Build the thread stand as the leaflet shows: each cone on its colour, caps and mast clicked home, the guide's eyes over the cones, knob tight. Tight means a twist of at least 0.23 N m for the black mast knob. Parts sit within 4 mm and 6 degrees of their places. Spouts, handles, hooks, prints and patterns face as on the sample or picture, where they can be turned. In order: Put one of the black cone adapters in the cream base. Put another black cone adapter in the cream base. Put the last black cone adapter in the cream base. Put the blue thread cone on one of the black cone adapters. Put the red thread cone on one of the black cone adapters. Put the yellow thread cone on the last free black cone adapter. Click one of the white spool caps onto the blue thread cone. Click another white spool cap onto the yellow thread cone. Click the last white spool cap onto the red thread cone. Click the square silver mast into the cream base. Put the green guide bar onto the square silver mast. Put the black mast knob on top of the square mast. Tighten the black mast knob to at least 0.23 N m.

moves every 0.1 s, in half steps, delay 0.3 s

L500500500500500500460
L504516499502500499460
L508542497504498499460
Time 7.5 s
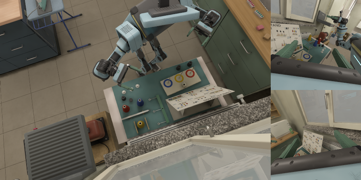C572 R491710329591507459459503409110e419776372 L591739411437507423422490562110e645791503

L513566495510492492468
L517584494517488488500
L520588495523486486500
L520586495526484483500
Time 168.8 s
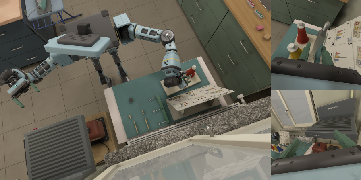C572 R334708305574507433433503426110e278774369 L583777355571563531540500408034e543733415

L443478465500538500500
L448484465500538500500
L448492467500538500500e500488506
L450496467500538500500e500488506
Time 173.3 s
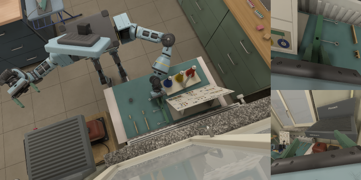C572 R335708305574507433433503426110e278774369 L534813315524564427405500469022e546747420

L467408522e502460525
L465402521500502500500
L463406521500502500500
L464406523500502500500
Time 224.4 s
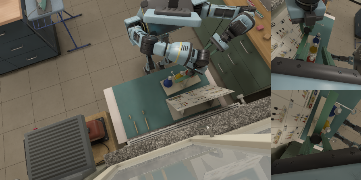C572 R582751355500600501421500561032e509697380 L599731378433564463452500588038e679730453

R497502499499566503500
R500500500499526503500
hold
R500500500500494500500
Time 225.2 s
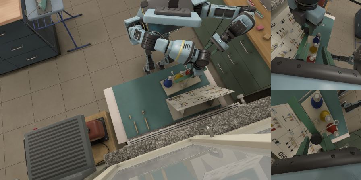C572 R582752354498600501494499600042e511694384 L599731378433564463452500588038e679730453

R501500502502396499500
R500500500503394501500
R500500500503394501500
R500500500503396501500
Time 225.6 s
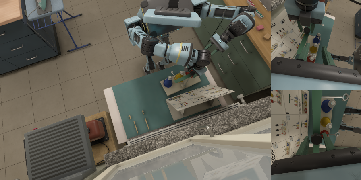C572 R582752354498600501433498574042e509699379 L599731378433564463452500588038e679730453

R500502500503396501500
R500500500502396499500e497510492
R500500500502396499500
R500498500502396499500
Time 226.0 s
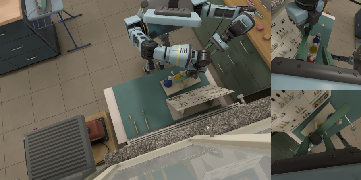C572 R582752354498600501400498495042e509705375 L599731378433564463452500588038e679730453

R500502500503396501500e500512494
R500500500501396502500
R500500500503394501500
R500500500503394501500
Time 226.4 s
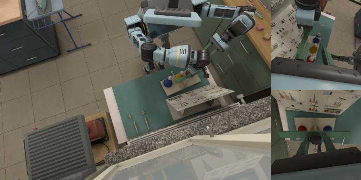C572 R582752354498600501426499433042e509707374 L599731378433564463452500588038e679730453

R500500500502396499500e500510494
R500500500502396499500
R500500500503394501500
R502500499503396501500
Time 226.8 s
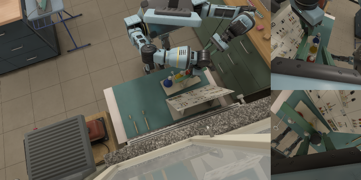C572 R582752354498600500505500400042e509710372 L599731378433564463452500588038e679730453

R502502499503396501500
R500500500503396501500
R499500503503394501500e501506497
R501500502503394501500
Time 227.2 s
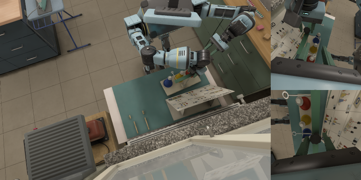C572 R582752354498600501567502426042e509713371 L599731378433564463452500588038e679730453

R500500500502396499500
R500500500502396499500
R499500498501396502500e500502500
R500500500501400502500
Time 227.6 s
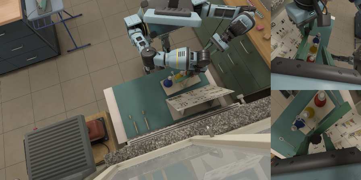C572 R582752354498600501600502495042e510715370 L599731378433564463452500588038e679730453

R500500500503434501500
hold
R500500500500496500500
R501498502498500501460
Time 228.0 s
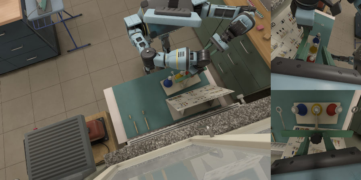C572 R582752354498600500571501571042e510717369 L599731378433564463452500588038e679730453

R500498500500500500460
R500500500500500500466
hold
hold
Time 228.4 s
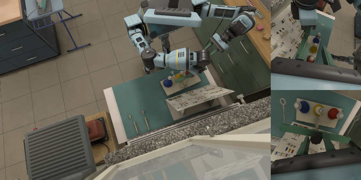C572 R582752354498600500567501574033e510717370 L599731378433564463452500588038e679730453

hold
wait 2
R500500500499544498500
R500500500497588499500e498484505
R501500497497604499500
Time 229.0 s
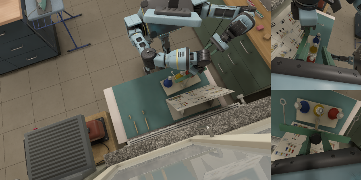C572 R582752354498600500567501574032e510717370 L599731378433564463452500588038e679730453

R499500498497604497500
R499500498495604498500
R501500497496604499500
R502500499496606499500
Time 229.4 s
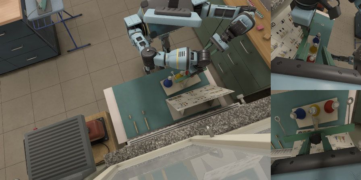C572 R582752354497600502598502522032e509714370 L599731378433564463452500588038e679730453

R500500500496606499500e496480508
R499500498496604499500
R499500498496604499500
R501500497494604500500
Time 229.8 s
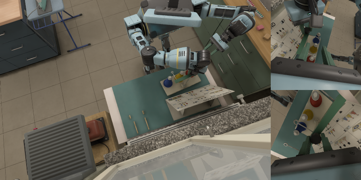C572 R582752354498600502589503455032e509713371 L599731378433564463452500588038e679730453

R501502497494606500500
R501502497494606500500
R501502497494604500500e498478511
R501502497494604500500
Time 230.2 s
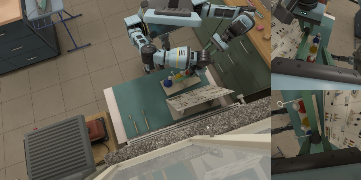C572 R582752354498600502532503405032e509709372 L599731378433564463452500588038e679730453

R499502498492604503500
R499502498492604503500
R499502496492606503500
R499502496495606504500e506476517
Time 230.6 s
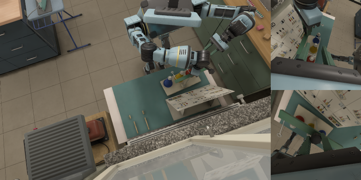C572 R582752355499600503455502411032e508706374 L599731378433564463452500588038e679730453

R499502496495604504500
R499502498493604505500
R499502496496606506500
R499502496498606505500
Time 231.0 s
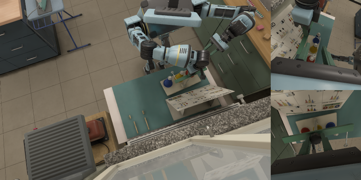C572 R582752355500600502405501468032e508702376 L599731378433564463452500588038e679730453

R497502499498604505500
R497502499498602505500
R497502499498600505500e511490513
R497502499498602505500
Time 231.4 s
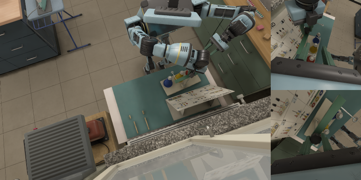C572 R582752354500600501411500545032e509698379 L599731378433564463452500588038e679730453

R497502499497600503510
R497502499499566503500
hold
R500500500499504503500
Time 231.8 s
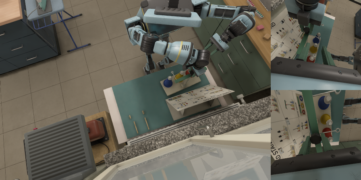C572 R582752354500600501466499594032e510696382 L599731378433564463452500588038e679730453

R500498500499496503500
R500498500501460502500e497514486
R502500499502420499500e490530472
R500502500502400499500
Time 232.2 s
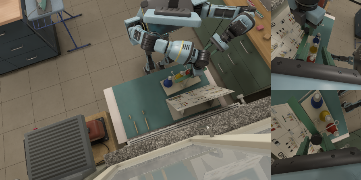C572 R582752354498600501495499600042e511694383 L599731378433564463452500588038e679730453

R500502500503394501500
R500498500503394501500
R500500500503396501500
R500500500503396501500
